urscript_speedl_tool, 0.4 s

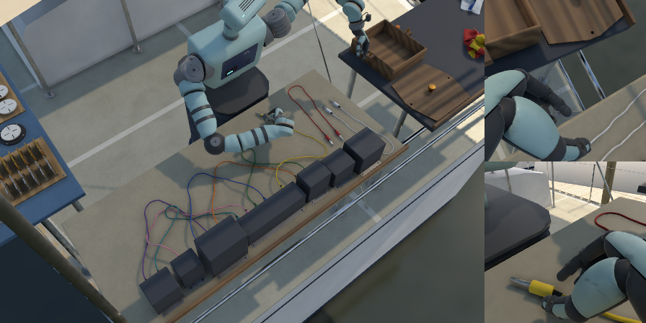R 62 1605 1267, -59 72 37, 53 0 85, 11, tips 13 22 104, 13 56 105, 6 36 63. L 462 1408 1427, -18 50 -85, -65 -71 -27, 18, tips 13 -18 104, 13 -61 105, 5 -36 63. Base. Camera 1628, -3 84 54, 100 3 0

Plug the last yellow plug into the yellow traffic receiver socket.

speedl(in_tool([0.001, 0.002, 0.042, -0.01, -0.02, 0.00]), a=5) # right
rq_move(233) # right
set_thumb([0.000, 0.008, -0.003]) # right
set_index([0.000, -0.012, -0.003]) # right
set_middle([0.000, 0.000, -0.003]) # right
speedl(in_tool([0.000, 0.000, 0.000, 0.00, 0.00, 0.00]), a=5) # left
rq_move(199) # left
set_thumb([0.000, 0.000, 0.000]) # left
set_index([0.000, 0.000, 0.000]) # left
set_middle([0.000, 0.000, 0.000]) # left
set_base([0.000, 0.000, 0.000])
